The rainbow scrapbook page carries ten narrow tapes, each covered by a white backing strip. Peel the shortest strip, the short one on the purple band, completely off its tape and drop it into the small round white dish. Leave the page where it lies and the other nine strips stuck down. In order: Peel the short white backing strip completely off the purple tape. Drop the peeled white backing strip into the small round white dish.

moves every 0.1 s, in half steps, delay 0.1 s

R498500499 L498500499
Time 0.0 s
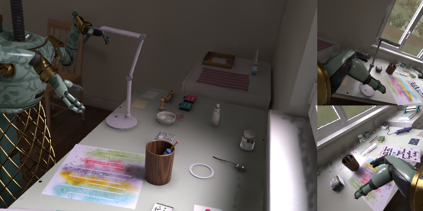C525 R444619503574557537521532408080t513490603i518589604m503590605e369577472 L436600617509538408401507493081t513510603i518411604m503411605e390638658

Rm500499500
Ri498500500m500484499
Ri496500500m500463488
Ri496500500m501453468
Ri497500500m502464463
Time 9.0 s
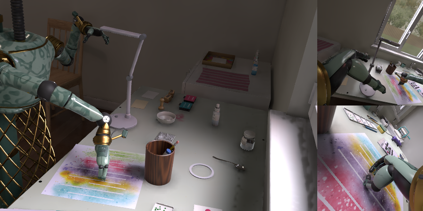C525 R468684479500600500505500400002t514529590i515551591m506536562e415615503 L435600617509538408401507493081t513510603i518411604m503411605e390638658

R496502493t500503501
R496502493t500503500
R496500493t500503500
Rt500500499i500498500
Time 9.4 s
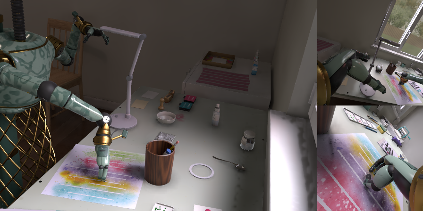C525 R468684479500600500505500400000t515532591i515552591m506536562e415616503 L436600617509538408401507493081t513510603i518411604m503411605e390638658

R495500497t501503498i501495498m500500498 L496498499
Rt501506496i501493497m500500497
Rt501506497i501494497
R496492501i501495498m500500497 L496500501
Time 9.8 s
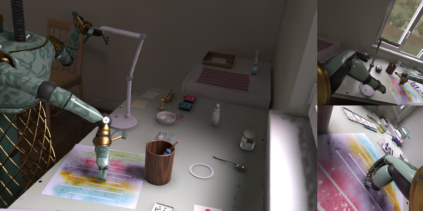C525 R468684478500600500505500400000t515536588i516546589m506536559e415615502 L436600617509538408400507493081t513510603i518411604m503411605e390638658

R496486501t500503499m500500497
R500482502
R507480503t500504499i500496499m500500497
hold
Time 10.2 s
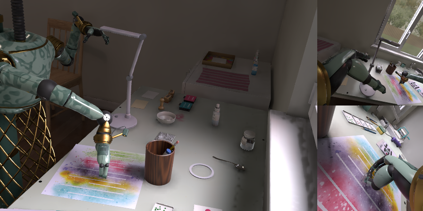C525 R469680478500600500505500400000t515536588i516545589m506536556e416614503 L435600617509538408401507493081t513510603i518411604m503411605e390638658

Rm500500498
Rt500505498i501495498m500501498
R496498499
hold
Rt501506497i501494497m500501499
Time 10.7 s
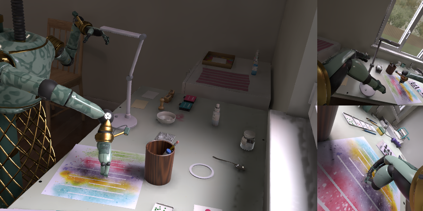C525 R470680478500600500505500400000t515536589i516545590m506537553e416614503 L436600617509538408401507493081t513510603i518411604m503411605e390638658

hold
hold
R500492500501496496500i501495497
R508484498500492492500t500505498i501495498
R510478498500488490500i501496498
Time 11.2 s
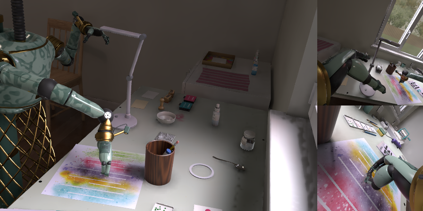C525 R471678479503600500508500400000t515536590i516545591m506538553e415612502 L436600617509538408400507493081t513510603i518411604m503411605e390638658

R514476499501486487500t500504498
R516476498501486487500
R516474498501486487500
R516474498501488487500
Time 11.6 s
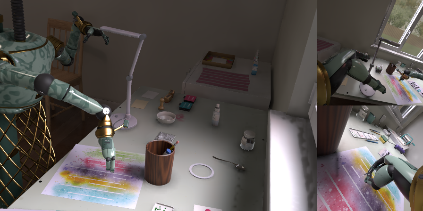C525 R476673478512599501519499402000t515536590i516545591m506538553e414606498 L436600617509538408400507493081t513510603i518411604m503411605e390638658

R516476498501488487500
R516476496501486487500
R516476496501486487500
R516476498501486487500i500496498
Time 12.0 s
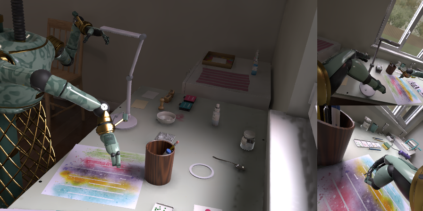C525 R480668478520598504529498404000t515536590i516545591m506538553e413602495 L436600617509538408400507493081t513510603i518411604m503411605e390638658

R516476498501486487500
R513476501503482485500
R509478504502480483500
R500482510502476483500
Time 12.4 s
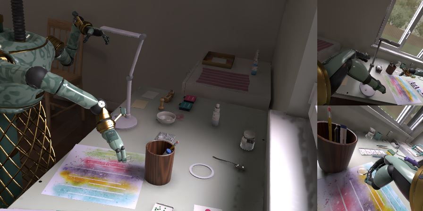C525 R484662479530595508541495409000t515536590i516545591m506538553e410598492 L436600617509538408400507493081t513510603i518411604m503411605e390638658

R494488518504474483500
R487494524506472482500
R484496526504470483500
R484498526505474485500
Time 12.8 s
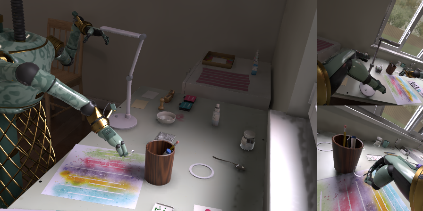C525 R483660484540590519558491419000t515536590i516545591m506538553e405594485 L435600617509538408400507493081t513510603i518411604m503411605e390638658

R489498521504480489500
R493498512503488493500
hold
hold
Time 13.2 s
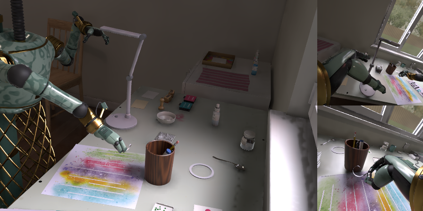C525 R482660487543587524565489425000t515536590i516545591m506538553e402595482 L436600617509538408400507493081t513510603i518411604m503411605e390638658

hold
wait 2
R495500495
hold
hold
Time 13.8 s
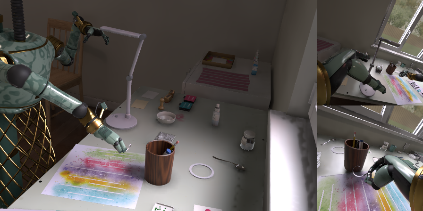C525 R482660487543587524565489425000t515536590i516545591m506538553e402595482 L436600617509538408401507493081t513510603i518411604m503411605e390638658

R496500499
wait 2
Li499500500m500506500
Li498500500m500528495
Li496500500m501547477
Li496500500m501543463
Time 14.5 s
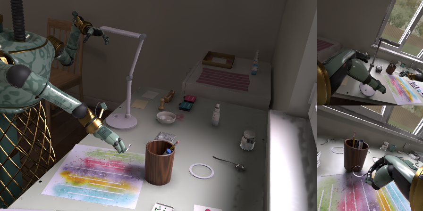C525 R481660487543587524565489425000t515536590i516545591m506538553e402595481 L436600617509538408401507493078t513510603i516411604m503428603e390638658

Lm503524466
Lm502508481
hold
Lm500501495
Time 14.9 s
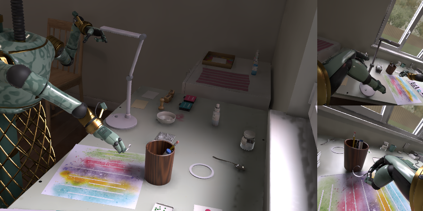C525 R481660487543587524565489425000t515536590i516545591m506538553e402595481 L436600617509538408401507493060t513510603i513412604m505463567e390638658

L497500497t500496501i500504501
R497500503500498500500 L503508487506506499500t500489501i500512501e495494503
R495500505 L511516477510512498500t500488501i500512501e489488507
R492498510502494500500 L518526463516520496500t500487500i500509499e489478513
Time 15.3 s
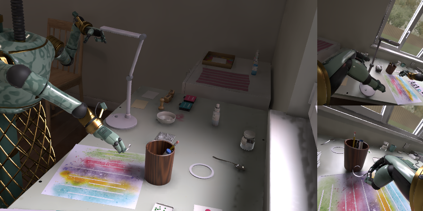C525 R481660487542587525566489426000t515536590i516545591m506538553e402595481 L436601615507541409400507496049t513504605i513421606m505464562e389637658

R489498515504492501500 L522534454519526495500t500489500i500508499e499474515
R488498519504490501500 L523538447521526495500t500488500i500510500e516474515
R487498524504488501500 L524540445523526493500t500487500i500512500
R486496526505486503500 L524540443522526491500t500489500i500512500
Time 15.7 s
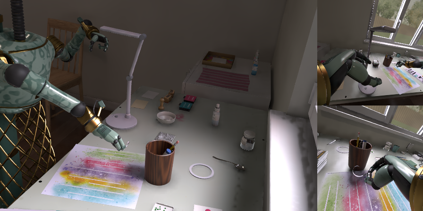C525 R480659491540587529571491430000t515536590i516545591m506538553e400594480 L441609605491554416402510516029t513489605i513433606m505464562e391631661

R485494530507484503500 L521540442522526491500t500491500i500512500
R485494532507482503500 L521542440522526489500t500491500i500505500
R485496534507482503500 L518544436522526487500t500497500i500505500
R484496537509482502500 L517546432521524485500t500496500
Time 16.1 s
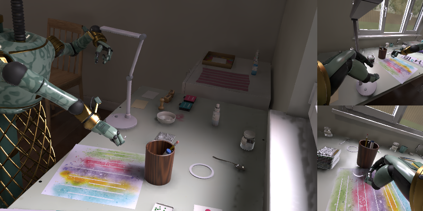C525 R477658499534586538579496439000t515536590i516545591m506538553e399592480 L447619593480568429408512538011t513478605i513444606m505464562e400621663

R484498537509480502500 L515548431518522481500t500498499i500504499
R486498538509480502500 L512546427515522478500t500493498i500508498m500500498
R488498538509480504500 L509542426511522475500t500499500i500502500m500499500
R488500538509478504500 L506534431506520472500t500496499i500504499m500500499
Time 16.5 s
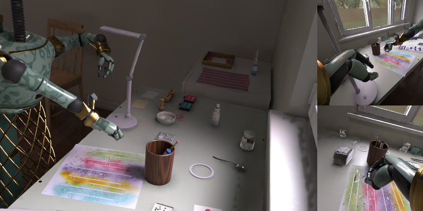C525 R474657508526584548587501451000t515536590i516544591m506538553e399590481 L450630578478579443419518556004t513474604i513450604m505464561e413605661

R490500537509480502500 L503526434501520469500t500495499i501505499m500500497
R492500535507480503500 L502518438499522469500t500501501i500497501m500500501
R494500534507480503500 L505510441499522471500i499495501
R493502532507482503500 L507506443499522471500m500500502
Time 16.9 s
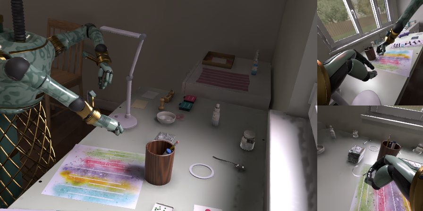C525 R473657516516582555594505465000t515536590i516544591m506538553e402588484 L452635564488584448435533568002t513472604i514451605m505463561e424594651

R494502528507484503500 L511506442501520469500m500500501
R496502526506486501500 L516510445505512468500
R495502524506488501500 L521516448506502466500
R494502520504490501500 L522522452504490466500
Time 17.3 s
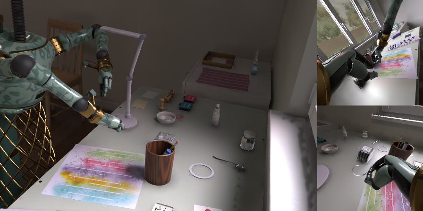C525 R472658522508579561597508477000t515536590i516544591m506538553e404589487 L456638552501587452452543577006t513474605i513448605m505463562e434599642

R495502515504492501500 L521524458503482470500
R496500511504494501500 L517524465502476473500
R496500507502496500500 L514526470500472473500
R497500503500498500500 L511526475498470476500
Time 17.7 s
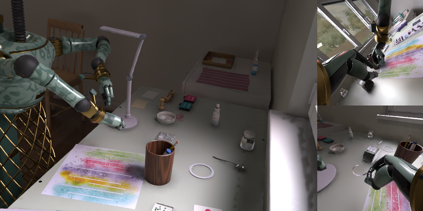C525 R472658526504577563598509483000t515536590i516544591m506538553e405589488 L462644544526586457452551572007t513475605i513448605m505463562e440611633

L507526478497470478500
L506524480495472481500
L505522485496476484500e502548456
L504518489497482488500
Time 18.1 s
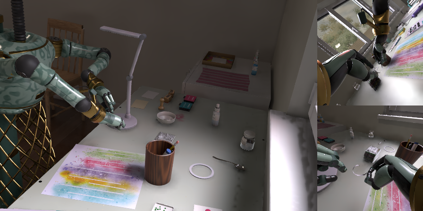C525 R472658526503577563598510483000t515536590i516544591m506538553e406589489 L465649539548580463446560559007t513475605i513448605m505463562e442622623

L500514492498486490500
L499510496499490494500
L498506499499494496500
hold
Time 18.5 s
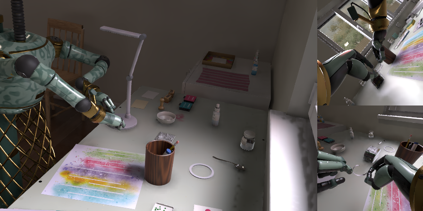C525 R472658526503577563598510483000t515536590i516544591m506538553e406589489 L466652538556576467444564553007t513475605i513448605m505463562e442626619

L498500500
hold
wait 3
R495500503
R495500505 L497500503
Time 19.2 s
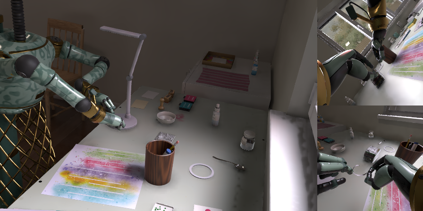C525 R472658526503577563598510483000t515536590i516544591m506538553e405589489 L466652538556576467445564553007t513475605i513448605m505463562e442626619

hold
hold
hold
L498506499498498484500
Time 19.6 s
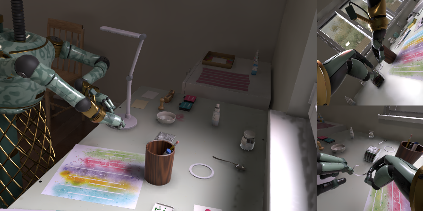C525 R472658526503577563598510483000t515536590i516544591m506538553e406589489 L466652538556576467445564553007t513475605i513448605m505463562e442626619

L499512496497500470500
L501516496496500466500
L503516495497500468500
L507514494499500480500
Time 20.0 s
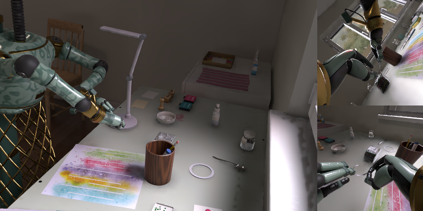C525 R472658526503577563598510483000t515536590i516544591m506538553e406589489 L467655537573559465461577551007t513475605i513448605m505463562e440632616

L509512494500502492500
L509510496
L507506496
hold
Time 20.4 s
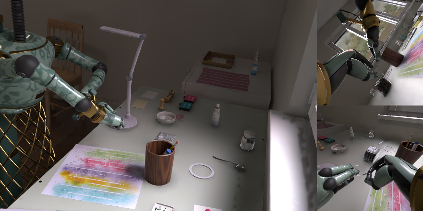C525 R472658526503577563598510483000t515536590i516544591m506538553e406589489 L469657535574557465464578551007t513475605i513448605m505463562e440633615

L498500500
Lt500494499i501504500
L499500502t500493499
Lt500494500i501504500
Lt500496500i500504500
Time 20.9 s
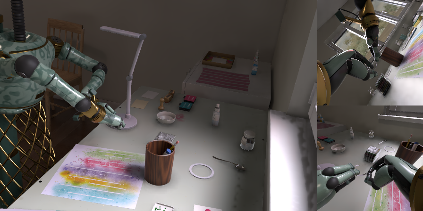C525 R472658526503577563598510483000t515536590i516544591m506538553e405589489 L469657535574557465464578551000t513470604i514451605m505463562e440633615

Lt500497500i500504500
Lt500496500i500505500
Lt500496500i501505500
Lt500497499i501504499
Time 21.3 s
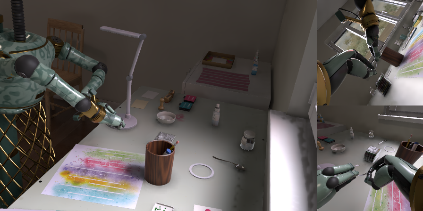C525 R472658526503577563598510483000t515536590i516544591m506538553e406589489 L470657535574557465464578551000t513466605i514455606m505463562e440633615

Lt500492497i501509497m500500497
Lt500491497i501509497
hold
Lt501489497i501507497m500500497
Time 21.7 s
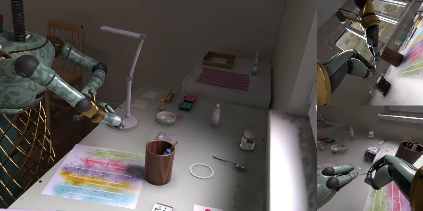C525 R472658526503577563598510483000t515536590i516544591m506538553e406589489 L469657535574557465464578551000t512467605i514458605m505463560e440633615

hold
Lm500500497
Lt502488497i501507497m500500497
hold
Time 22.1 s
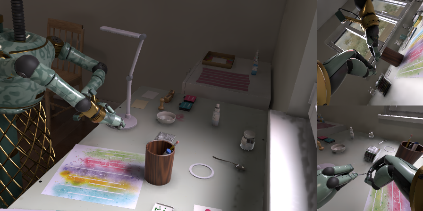C525 R472658526503577563598510483000t515536590i516544591m506538553e406589489 L470657535574557465464578551000t510466605i515462604m505463557e440633615

Lm500500498
Lt504488497m500499499
hold
Lt505487497
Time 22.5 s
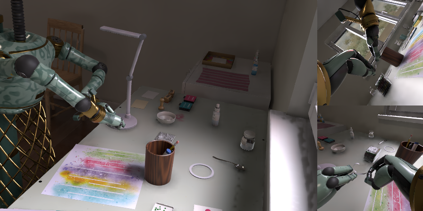C525 R472658526503577563598510483000t515536590i516544591m506538553e406589489 L469657535574557465464578551000t508466605i515462604m505463555e440633615

Lt504497499i499496501m500501502
Lm500501504
Lt504498499i500496501m500501505
Lm500500505
hold
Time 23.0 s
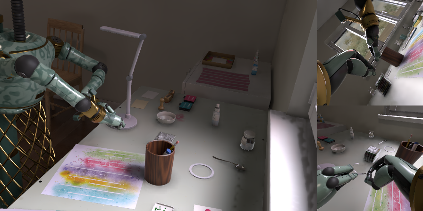C525 R472658526503577563598510483000t515536590i516544591m506538553e406589489 L469657535574557465464578551000t509467605i515460604m505464559e440633615

Lm500500502
Li500497501m500500501
Lm500500501
hold
Li500499500
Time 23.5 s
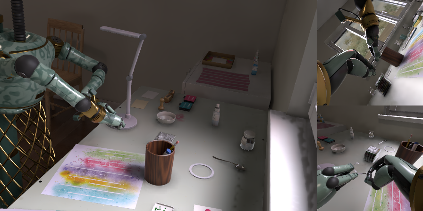C525 R472658526503577563598510483000t515536590i516544591m506538553e406589489 L469657535574557465464578551000t510467605i515459605m505463562e440633615

Lt502496499i500500499
Lt502497499i500499500
Lt502498499i499497500
Li500497501
hold
Lt502496499i500499500
Lt502494499i500502499m500500499
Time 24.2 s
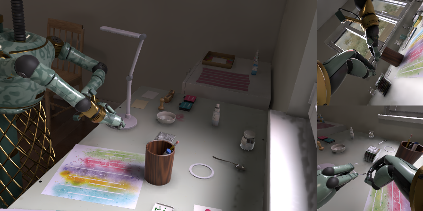C525 R472658526503577563598510483000t515536590i516544591m506538553e406589489 L469657535574557465464578551000t510467605i515458605m505463562e440633615

Lm500500498
Lt502497500i500498501m500500499
Lt502498500i500496501
Lm500500501
Lt502497499i500499500
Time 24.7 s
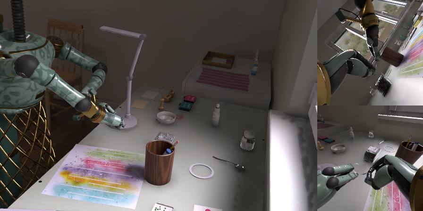C525 R472658526503577563598510483000t515536590i516544591m506538553e406589489 L469657535574557465464578551000t510466605i515459605m505463561e440633615

Lt502498499i500498500m500500501
Rt500501499i500499499m500500501 Lm500500501
Rt500495500i500504500m500499504
Rt500490502i499508501m500497507 Li500498500
Rt500489502i499508501m500499505 Lt502497499
Rt500493500m499500505
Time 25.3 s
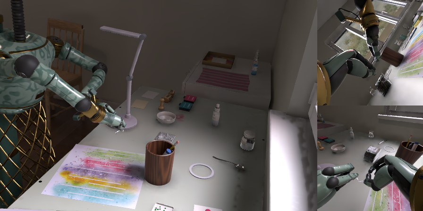C525 R472658526503577563598510483002t515529591i515551592m506536558e406589489 L469657535574557465464578551000t510467605i516459605m505463562e440633615

Rm499501504
Li500499500
R496500499t500497500i500503500
R493492489t499496500i499504500
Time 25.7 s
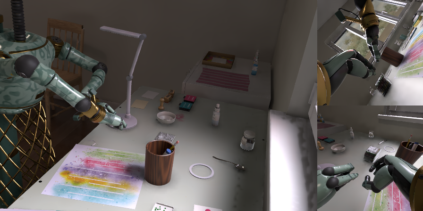C525 R472658526503577563598510483007t515525590i515554592m505537562e405589489 L469657535574557465464578551000t510467604i516459605m505463562e440633615

R490484476t499497500i499503500 Li500498500
R482474459499504496500t499491501i499509500
R473466445496508493500t498485503i498515502
R460462435494512491500
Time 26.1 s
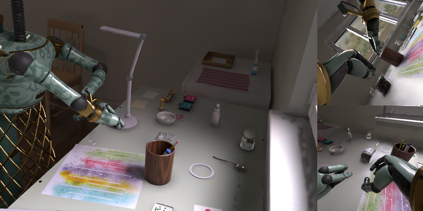C525 R468653517508578562598506480022t514516592i513563593m505537562e399584484 L470657535574557465464578551000t510467605i516459605m505463562e440633615

R451462431493516487500t499491501
R445462433492518483500t500496500
R444464435492520483500
R449472448492518485500 Li500497500
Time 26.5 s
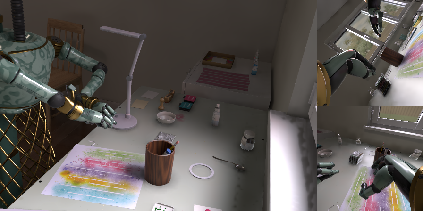C525 R458644502525579556594494467034t513507593i512571594m505537562e379583471 L469657535574557465464578551000t510467605i516459605m505463562e440633615

R461482464493514489500
R477490483497508495500 Lt502498499
R493496497498502499500
Lt501497499i500498500
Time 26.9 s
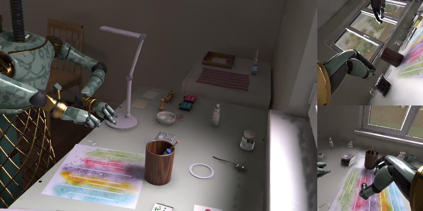C525 R453641496533579551591487461035t513507593i512571594m505537562e370585468 L469657535574557465464578551000t510467604i516459605m505463562e440633615

R499500502 Lt501496499i500499500m500500499
hold
hold
Li500498500
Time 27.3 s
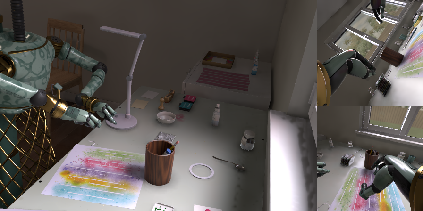C525 R453641496533579551591487461035t513507593i512571594m505537562e370585468 L469657535574557465464578551000t510467604i516460605m505463561e440633615

Lt502497499i500498500
hold
hold
Li500498500
Li500498500
Li500498500m500500499
Li500498500
Li500498500
Li500498500
Li500498500
Li500498500
Li500498500
Li500498500
hold
hold
hold
hold
hold
Lt501497499
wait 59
Li500497500
Li500497500
Li500498500
hold
hold
hold
hold
hold
Li501498500
hold
hold
hold
Lm500500499
hold
hold
hold
Lt501499500i499495501
Lt501510502i500484503m500500501
Lt499526503i499466503m500500502
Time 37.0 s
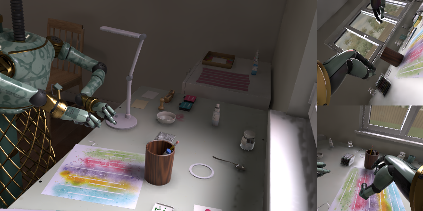C525 R453642496533579551591488461035t513507593i512571594m505537562e370585468 L469657535574557465464578551000t510467604i516459605m505463560e440633615

Lt502537501i498455499
Lt502536497i498466497m500500502
Lt502524495i498480495
Lt501512497i499491497
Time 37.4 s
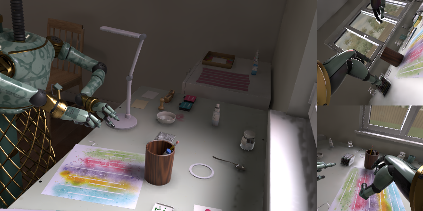C525 R453642496533579551591488461035t513507593i512571594m505537562e370585468 L469657535574557465464578551052t511504605i515416606m505464562e440633615

Li499496498
hold
Lt500499500i499501500
L494500501503500503500t500492501i499507499
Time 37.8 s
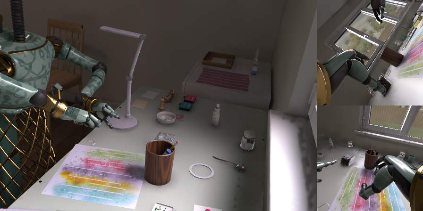C525 R453642496533579551591488461035t513507593i512571594m505537562e370585468 L469657535574557465464578551060t512511603i514413605m505463562e440633615

L490502500510502508500t501488498i499512491
L487502499517504512500t501486492i500511490
L485502499523506517500t500486487i500510487e508480498
L483504498526506523500t500489489i500510493e510476498
